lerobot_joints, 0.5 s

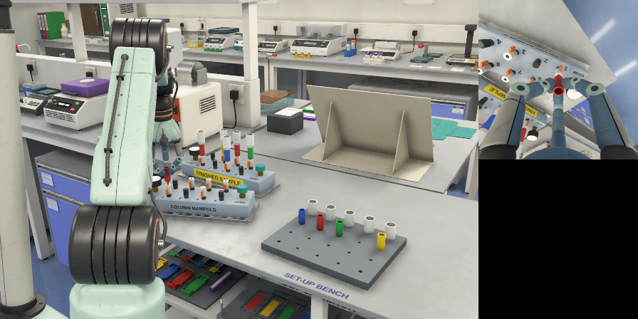R joints -40 35 77 -6 61 -64, 443 374 134, 0 1 -100, -28 96 1, 12, tips 0 -13 146, 12 7 146, -12 7 146. Torso joints 270. Base. Camera -403 -520 635, 74 56 -37, 59 -81 -4
{"j1.pos": -39.8, "j2.pos": 35.5, "j3.pos": 76.8, "j4.pos": -5.7, "j5.pos": 61.1, "j6.pos": -64.1, "grip.pos": 8, "thumb_x.pos": 0.0, "thumb_y.pos": -13.3, "thumb_z.pos": 145.6, "index_x.pos": 12.2, "index_y.pos": 7.4, "index_z.pos": 145.6, "middle_x.pos": -12.1, "middle_y.pos": 7.2, "middle_z.pos": 145.5, "t1.pos": 269.6, "forward.pos": 0.0, "left.pos": 0.0, "turn_left.pos": 0.0}

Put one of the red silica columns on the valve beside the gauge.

{"j1.pos": -39.7, "j2.pos": 36.3, "j3.pos": 77.3, "j4.pos": -5.8, "j5.pos": 59.9, "j6.pos": -64.1, "grip.pos": 0, "thumb_x.pos": 0.0, "thumb_y.pos": 0.7, "thumb_z.pos": 138.4, "index_x.pos": -6.5, "index_y.pos": -3.1, "index_z.pos": 133.4, "middle_x.pos": 5.7, "middle_y.pos": -4.0, "middle_z.pos": 134.6, "t1.pos": 269.6, "forward.pos": 0.0, "left.pos": 0.0, "turn_left.pos": 0.0}
